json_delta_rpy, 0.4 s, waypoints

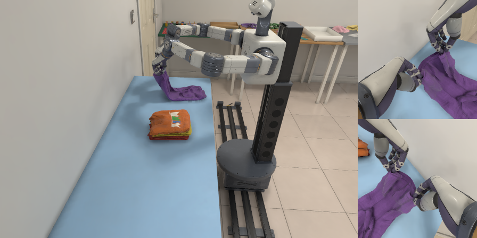R 629 -105 191, -11 13 -99, 93 37 -5, 0, tips 15 42 123, 21 55 125, 4 55 125, -12 52 121, -28 53 109. L 633 25 190, -11 -13 -98, -91 42 5, 0, tips 16 -42 123, 22 -56 125, 4 -53 124, -12 -50 121, -28 -53 109. Base. Camera 552 1505 816, -2 -84 -55, -100 1 1

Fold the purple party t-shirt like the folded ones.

{"right": {"position": {"x": -68.5, "y": 1.2, "z": -1.0}, "rotation": {"roll": 2.2, "pitch": -5.1, "yaw": 1.6}, "thumb": {"thumb_x": 0.0, "thumb_y": 3.1, "thumb_z": -0.9}, "index": {"index_x": 0.2, "index_y": -3.5, "index_z": -0.9}, "middle": {"middle_x": 0.0, "middle_y": -1.0, "middle_z": -1.0}, "ring": {"ring_x": 0.0, "ring_y": -0.5, "ring_z": 0.0}, "little": {"little_x": 0.1, "little_y": 0.0, "little_z": 0.0}}, "left": {"position": {"x": -73.1, "y": 0.1, "z": -0.6}, "rotation": {"roll": -2.5, "pitch": -5.1, "yaw": 1.6}, "thumb": {"thumb_x": 0.9, "thumb_y": -12.6, "thumb_z": -5.0}, "index": {"index_x": -0.8, "index_y": 9.4, "index_z": -3.2}, "middle": {"middle_x": 0.1, "middle_y": 1.6, "middle_z": -0.8}, "ring": {"ring_x": 0.0, "ring_y": 0.6, "ring_z": 0.0}, "little": {"little_x": 0.0, "little_y": 0.5, "little_z": 0.0}}}
